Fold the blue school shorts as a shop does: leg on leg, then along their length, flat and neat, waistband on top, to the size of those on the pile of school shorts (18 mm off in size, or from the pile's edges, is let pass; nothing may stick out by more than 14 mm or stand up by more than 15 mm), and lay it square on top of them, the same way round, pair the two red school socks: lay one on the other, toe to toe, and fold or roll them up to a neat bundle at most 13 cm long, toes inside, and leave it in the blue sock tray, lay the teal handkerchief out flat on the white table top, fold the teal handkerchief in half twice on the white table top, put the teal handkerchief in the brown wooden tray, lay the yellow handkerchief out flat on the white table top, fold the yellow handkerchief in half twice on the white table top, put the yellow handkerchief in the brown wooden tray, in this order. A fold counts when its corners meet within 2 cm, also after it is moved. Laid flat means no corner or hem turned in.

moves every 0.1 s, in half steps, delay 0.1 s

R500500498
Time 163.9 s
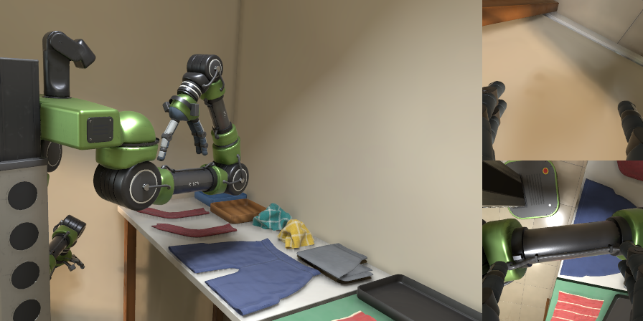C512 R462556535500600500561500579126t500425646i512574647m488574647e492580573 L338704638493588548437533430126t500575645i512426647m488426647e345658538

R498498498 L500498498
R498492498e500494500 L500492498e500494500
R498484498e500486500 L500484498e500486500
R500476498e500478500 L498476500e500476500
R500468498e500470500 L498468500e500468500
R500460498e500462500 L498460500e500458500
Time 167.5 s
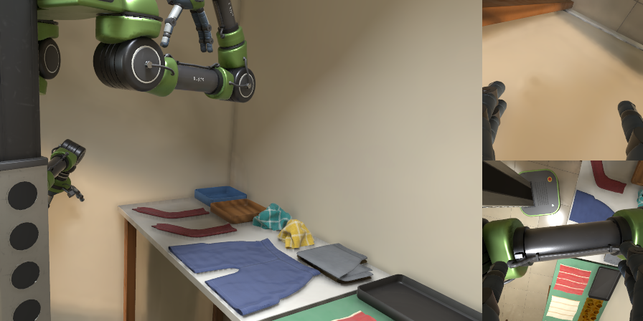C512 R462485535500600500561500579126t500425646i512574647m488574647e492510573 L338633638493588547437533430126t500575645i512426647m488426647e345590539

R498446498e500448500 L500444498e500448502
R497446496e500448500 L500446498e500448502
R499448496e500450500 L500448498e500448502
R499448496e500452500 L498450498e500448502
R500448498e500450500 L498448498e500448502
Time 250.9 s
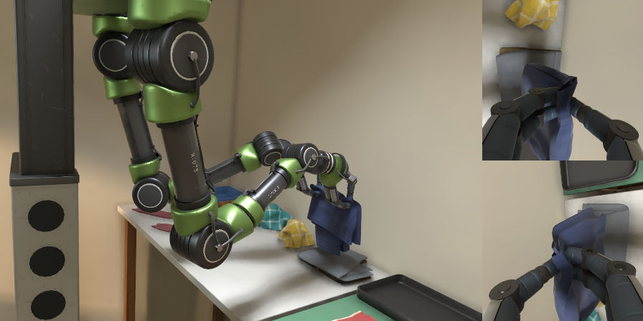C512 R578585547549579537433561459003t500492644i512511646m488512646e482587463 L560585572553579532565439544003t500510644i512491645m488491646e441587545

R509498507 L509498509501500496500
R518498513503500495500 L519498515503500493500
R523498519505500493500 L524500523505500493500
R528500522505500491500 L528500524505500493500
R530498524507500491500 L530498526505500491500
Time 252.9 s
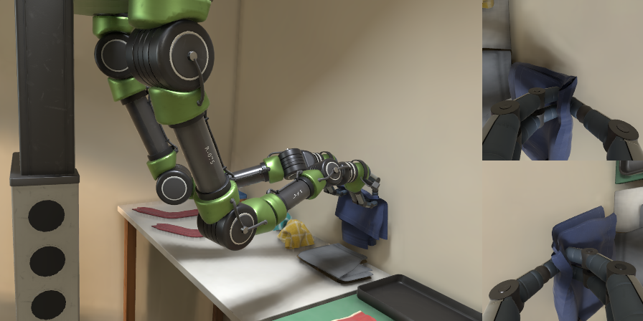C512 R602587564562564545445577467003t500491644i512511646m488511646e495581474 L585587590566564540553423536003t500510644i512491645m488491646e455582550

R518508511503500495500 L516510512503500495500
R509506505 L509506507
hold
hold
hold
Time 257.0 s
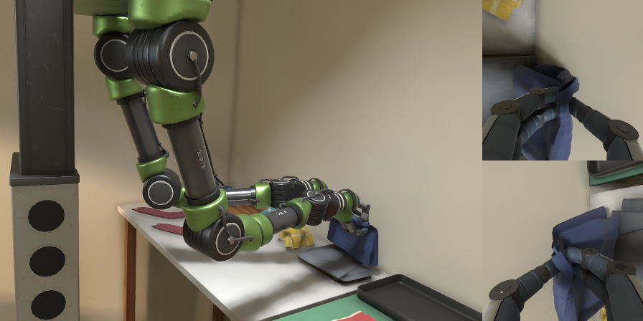C512 R596607559564561546447579469003t500491644i512511646m488511646e488585468 L579607585567562541551421535003t500510644i512491645m488491646e446585548

hold
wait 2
R497500496 L495502497
R493504495498500500500 L491506495498500500500
R489510492498500502500 L487510492498500502500
R484512488498500502500 L482512491498500502500
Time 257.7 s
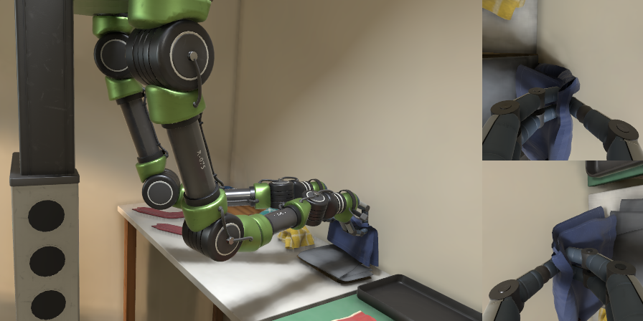C512 R595608559564562546447578468003t500491644i512511646m488511646e488585468 L578608585567562541551422535003t500510644i512491645m488491646e446585548

R482514487498500502500 L482516489498500502500
R482516487498500502500 L480518489498500502500
R482516487498500502500 L480518489498500502500
R482516487498500502500 L480518489498500502500
R482516487498500502500 L480518489498500502500
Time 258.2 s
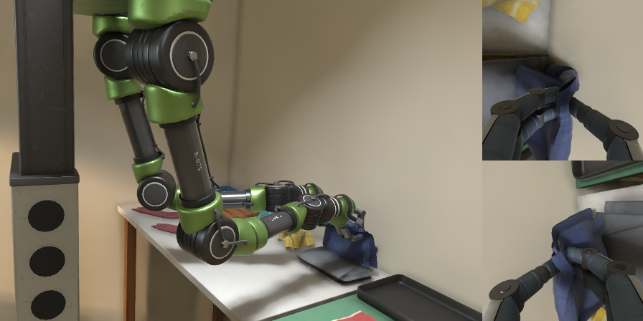C512 R591611557562564545445577467003t500492644i512511646m488511646e485586466 L575611583566564540553423536003t500510644i512491645m488491646e443586547

R482518487498500502500 L482516489498500502500
R482518487499500504500 L480516489498500502500
R482516487 L480516489498500502500
R480516487498500502500 L480518487498500502500
R480518485498500502500 L480516487498500502500
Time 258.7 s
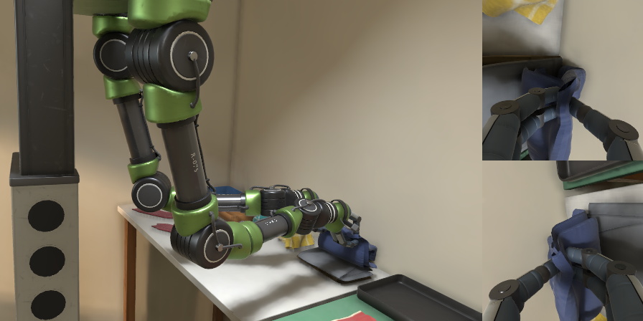C512 R588615554561566544443575466003t500492644i512511646m488511646e483587463 L571616580565566539554425537003t500510644i512491645m488491646e439587546

R481518485498500502500 L480516489498500502500
R482516487498500502500 L480516489498500502500
R482516487 L480518489498500502500
R482518487498500502500 L482518489498500502500
R482518487498500502500 L482518489498500502500
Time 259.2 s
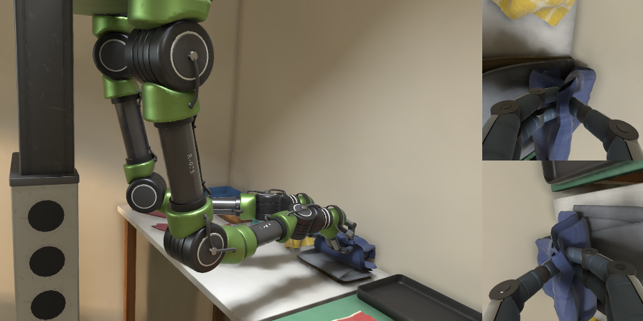C512 R584620552560567543442574465003t500492644i512511646m488511646e480588460 L567620578563568538556426538003t500510644i512491645m488491646e436588546

R482518487498500502500 L480518489498500502500
R482518487498500502500 L480518489498500502500
R482518487498500502500 L480518489498500502500
R482516489498500502500 L482518489
R482518489 L480518489498500502500
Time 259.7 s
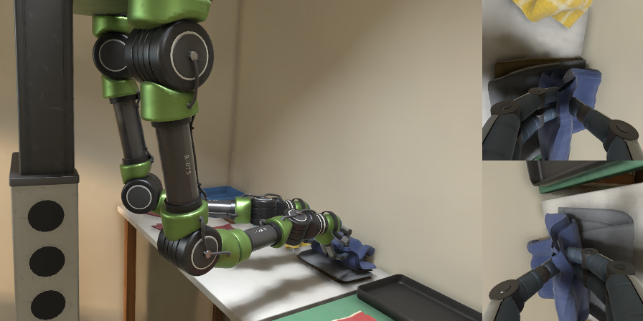C512 R580624549558569543441572464003t500492644i512511646m488511646e477589458 L563624575562569537557428539003t500510644i512491645m488491646e433589545

R482518487 L480518489
R480518487498500502500 L480518489498500502500
R484514488 L484516490
R487510492 L487512494
L491506495
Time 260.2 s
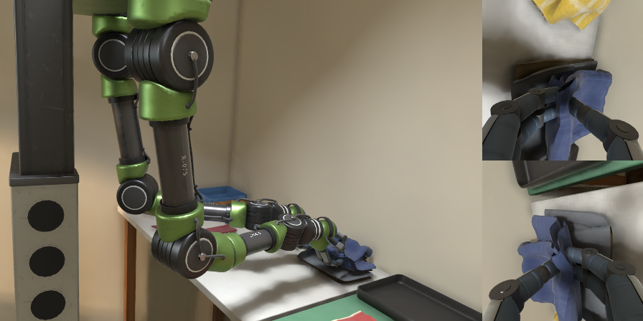C512 R577628547557570542440571463003t500492644i512511646m488511646e475589456 L560628573561570536558429540003t500510644i512491645m488491646e430589545

hold
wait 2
R496500499 L496500499
R493502497 L494504499
R489506496502500498500 L490508498
R487510496 L487510496502500498500
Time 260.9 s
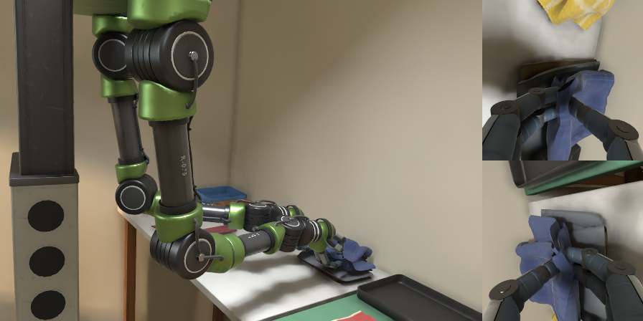C512 R576629546557571542439571463003t500492644i512511646m488511646e474589455 L559629572561570536558429540003t500510644i512491645m488491646e429589545

R487512494502500498500 L485512494
R487512494502500498500 L485512494503500495500
R489514492503500495500 L487514494
R489514492503500495500 L489514494503500495500
R491512493503500495500 L491512495503500495500
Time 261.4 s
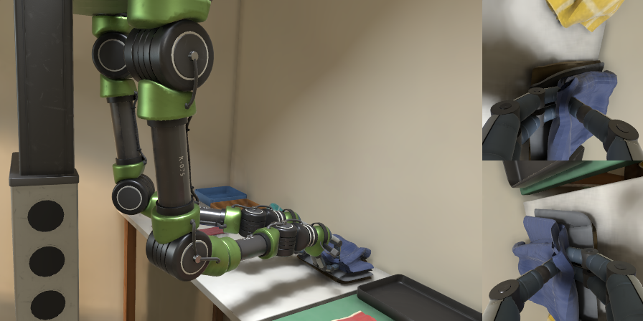C512 R573631545559569543441572464003t500492644i512511646m488511646e472589453 L557631571562569537557428539003t500510644i512491645m488491646e427589545

R493508495 L491510497
R495504497502500498500
hold
hold
hold
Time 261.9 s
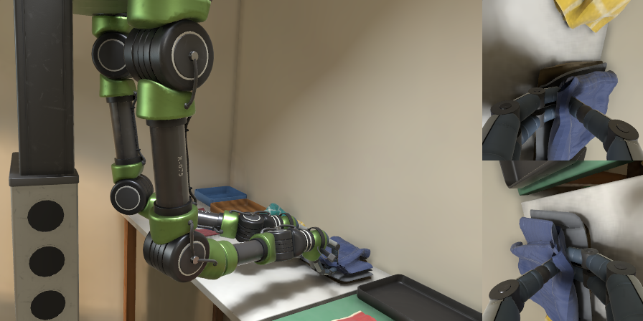C512 R572633545560567544442574466003t500492644i512511646m488511646e471590452 L556633571564567538555426538003t500510644i512491645m488491646e426590545

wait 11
R498498498t500524486i500482491m500481491 L496498499t500477487i500517492m500518491
R495498497t500512493i500492496m500490495 L493498497t500488493i500507496m500508495
Rt500493500i500506500m500505500 L493498495t500506500i500492500m500493500
R495498497t500482501i500514501m500514501 L493496495t500516501i500484501m500484501
R495496497t500481502i500515501m500515501 L493496495t500518502i500484502m500484501
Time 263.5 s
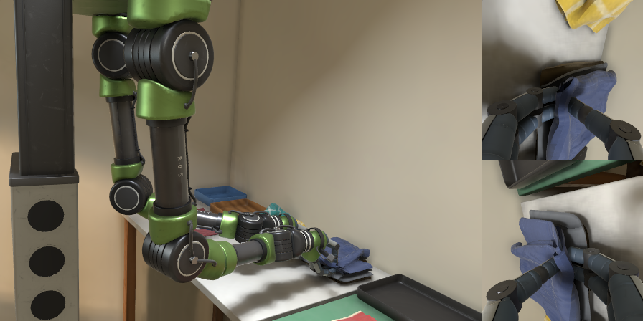C512 R572633544560567544442574466009t500488644i512514646m488514646e471590452 L555633570563567538555426538009t500513644i512487645m488487646e426590545

R493496497t500486501 L493496497t500513501i500489501
R493498497t500495500i500508500m500507500 L493498497t500505500i500494500
R493498497t500500499 L493498495t500500501i500496500
R493498497t500501500i500504501 L493498495t500499500
R493498497 L493498495t500499500i500500501
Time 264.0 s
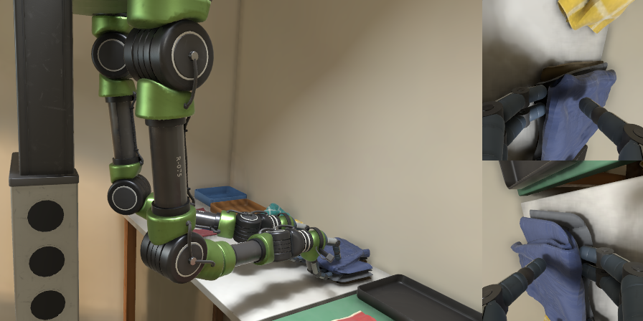C512 R571633544560567544442574466038t500472645i512527646m488527646e470590451 L554633569564567538556426538037t500528646i512473646m488474646e424590545

R493498497 L493498497m500500501
R493498497i500501500m500499500 L493498497i500502500m500501500
Ri500499500m500498500 Li500501500
hold
Ri500499500
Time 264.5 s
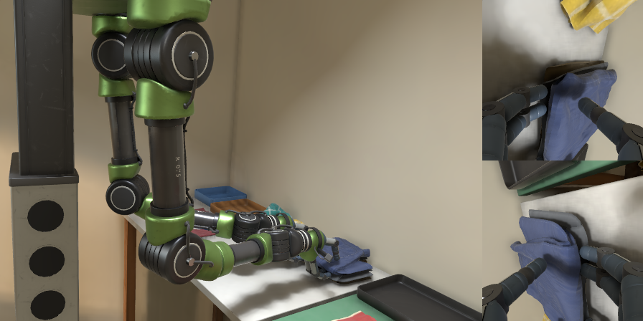C512 R570633543560567544442574466037t500473645i512527647m488526646e470590450 L553633569564567538555426538036t500527645i512474647m488474646e423590545

Ri500499500
Ri500499500
R498498498i500499500 L498498498
R493498495 L491498495
R486496490 L484496490
R478494485 L478494485
R471488482 L471488480
R468484478498500502500 L468484478498500502500
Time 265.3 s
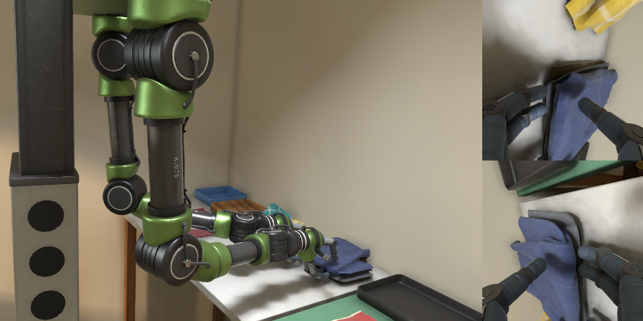C512 R568632542560567544442574466037t500473645i512526647m488526646e468590449 L550632567563567538555426538036t500527645i512474647m488474646e421590545

R470478478497500505500 L467480481497500505500
R474474478495500507500 L472474486495500507500
R481470479493500507500 L474470490495500509500
R491466481492502511500 L482466499494500513500
R502464486490502514500 L487464506494500515500
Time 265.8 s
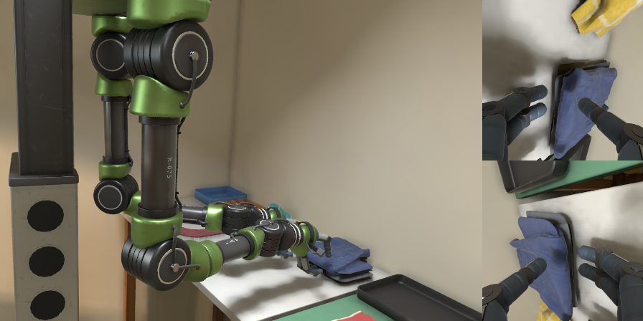C512 R562628537557571541439571463037t500473645i512526647m488526646e463590443 L544628564561571536559429540036t500527645i512474647m488474646e415590545

R512464488490504516500 L492464515493502517500
R517466489490502516500 L497464519493502517500
R521466489490502516500 L499466522494502517500
R523466488490502514500 L500466524494502517500
R523466488490502512500 L500466526496502515500
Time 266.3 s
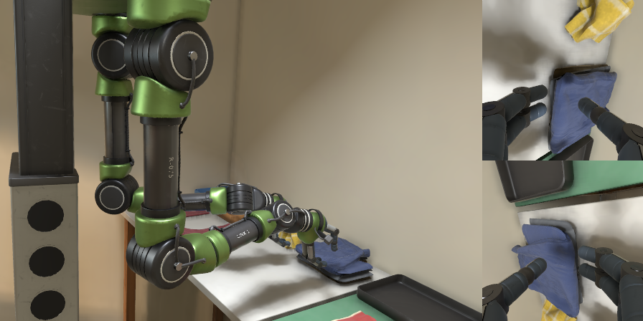C512 R565621534550579535431561460037t500473645i512526647m488526646e465590445 L543621567551580532567439542036t500527645i512474647m488474646e416590545

R525468490492502511500 L500466526496502513500
R525470490494504511500 L500468526496502513500
R527468490493504509500 L502470526496502511500
R521472491493502507500 L503474522497502509500
R517478493495502507500 L503480518499502506500
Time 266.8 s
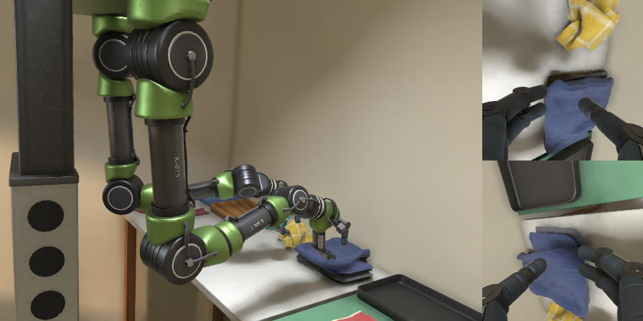C512 R571614532544585529426553459037t500473645i512526647m488526646e470590450 L543614573544585528573448543036t500527645i512474647m488474646e420590545

L500488510499500504500
R504492497 L499492504
hold
hold
hold
R501504504t500504500i500496500m500496500 L504502499t500496500i500505500m500504500
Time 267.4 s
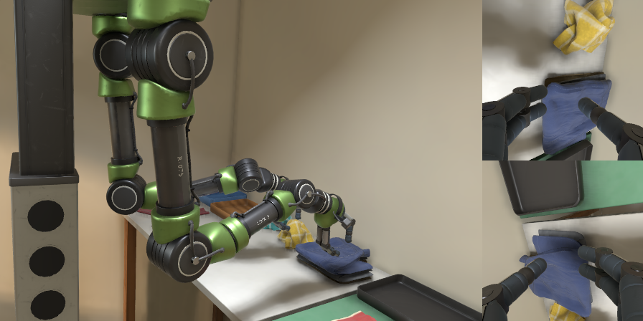C512 R573612531542587527424550458037t500473645i512526647m488526646e473590452 L543612575542587528575450544036t500527645i512474647m488474646e423590545

R503506510502498498500t500512500i500488500m500489500 L510506498502500498500t500488500i500512500m500512500
R505512519501498496500t500512500i500488500m500489500 L518510499501500496500i500513500
R508514523503498493500t500511500i500489500m500489500 L524516498501498494500t500492500i500508500
R508516527503498493500t500507497i500494498m500495498 L528516500501498494500t500493498i500506498m500506498
R508518529503498493500t500503500i500497500m500498500 L528518500503498493500t500497500i500504500m500503500
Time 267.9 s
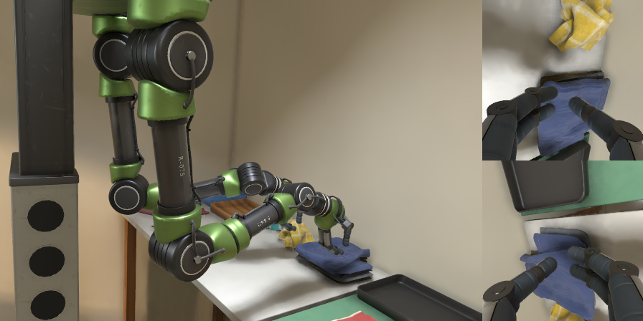C512 R574614534544585529426552458011t500486645i512513647m488514646e474589453 L547614575544585528573448544012t500515645i512486647m488485646e424590546

R508518529505498493500t500505498i500496498m500497499 L528518500503498491500t500494498i500506498m500504499
R508518529505496493500t500512495i500490496m500490497 L528520498503498491500t500487494i500512495m500510496
R508520527505496493500t500501500i500499500m500499500 L526520498503498491500t500499500i500501500m500501500
R508520525505496491500t500504499i500496499m500496499 L526520498503498491500t500496499i500504499m500504499
R508524523505496491500t500493503i500505502m500504502 L524522498502498490500t500506504i500495503m500496503
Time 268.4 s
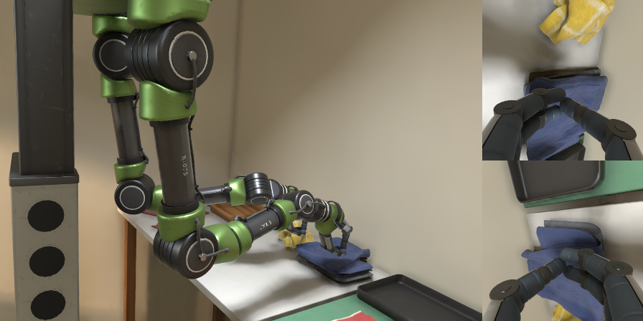C512 R577619541547582532429557458000t500494643i512507645m488508645e475589456 L553619575548582531570443544000t500507643i512494645m488492644e428589546

R505526521504496489500t500495503i500504502m500502502 L520526499502498488500
R505530517 L516530498503498491500i500495502
R502532512t500498501i500501501 L512532498
R501534508 L508534499t500501500
R501534506502500500500 L506534499
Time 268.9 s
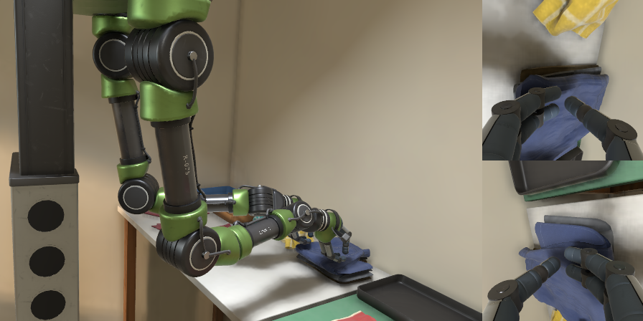C512 R578625545550579535433561458005t500489646i512511647m488510647e477589457 L558625575552579533566439544005t500511646i512490647m488489647e431589546

R501534504 L502536498
R498534502 L500534498
R498530500 L498530498
R498522500 L498522500
R498512498m500501500 L498514500
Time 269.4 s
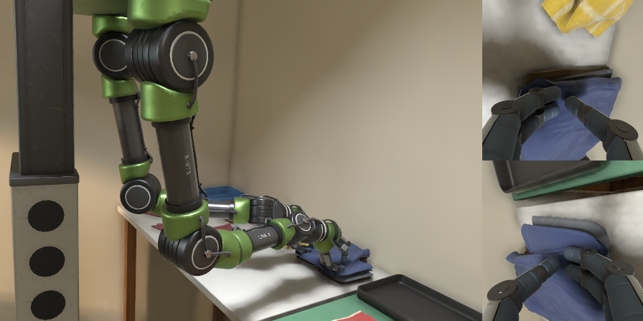C512 R578632546551579536433562458005t500488645i512510647m488510647e477588458 L559632575552579533566438544005t500512645i512490647m488490646e432589546

R500506498i500501500 Li500499500
hold
Ri500502501m500503501
Ri500503501m500504501 Li500497501m500496501
hold
R498502498i500503501 Li500496502m500495502
R500504498i500503501m500504502 L500504500i500496502m500495502
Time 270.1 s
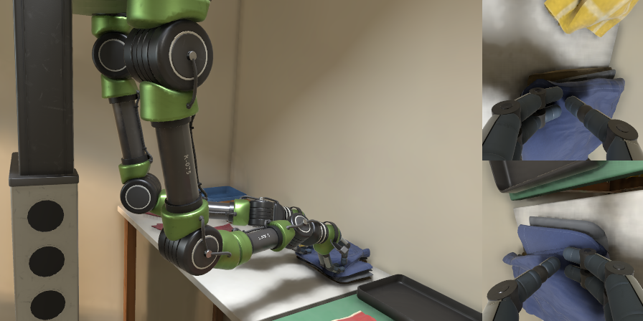C512 R578633546550579536433562458004t500488645i512510646m488509646e478588458 L558633575552579533566439544003t500512645i512491646m488492646e432589546

R500506498m500504502 L500506500i500496502m500494502
Rm500504502 Li500496501
R498504498 L498506500
R498504498
R498506498 L498506500
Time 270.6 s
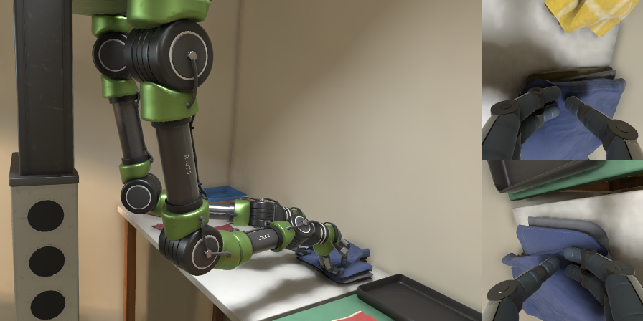C512 R578634546550579536433562459005t500488645i512511646m488510647e478588458 L559634575552579533566439544005t500512645i512489647m488490646e433589546

Rm500504501 L498506500m500495502
R500504498
Ri500503501
Li500498501
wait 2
Rm500505502
R500504498 L498506500
hold
Ri500503502
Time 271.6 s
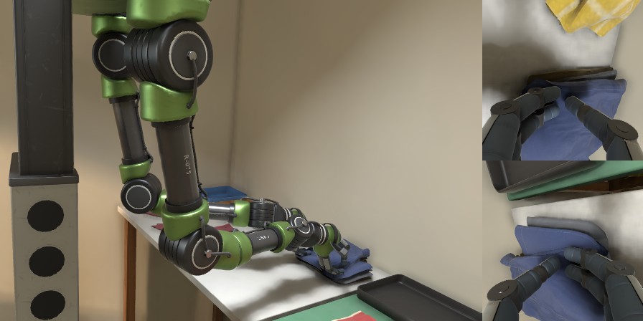C512 R578634546550579536433562459005t500488645i512510646m488510647e478588458 L559634575552579533566439544005t500512645i512489647m488490647e433589546

R500504498
L498506500m500494502
Ri500503501
R500506498m500506502
L498506500
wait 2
